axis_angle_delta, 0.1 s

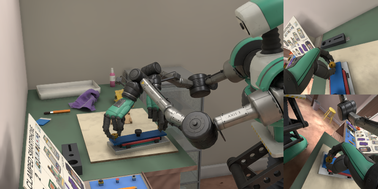R 435 -68 72, 0 0 -100, -23 97 0, 19, tips 15 30 124, 24 64 125, 7 64 124, -10 43 56, -22 42 51. L 603 15 72, 0 1 -100, -73 -68 -1, 19, tips 15 -31 124, 24 -65 125, 6 -64 124, -10 -43 56, -22 -42 51. Base. Camera 467 1238 599, 3 -96 -29, -100 -3 0

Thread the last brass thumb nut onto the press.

right position: 0.0 0.0 -0.5; gripper: 0.4; thumb: 0.2 1.3 -0.4; index: -0.1 -0.8 -0.2; middle: 0.0 -0.7 -0.3; ring: 0.0 -0.1 0.0; little: 0.0 0.0 0.0
left position: 0.0 0.0 -0.4; gripper: 0.4; thumb: 0.1 -1.4 -0.4; index: -0.1 0.7 -0.2; middle: 0.0 0.7 -0.2; ring: 0.0 0.0 0.0; little: 0.0 0.0 0.0
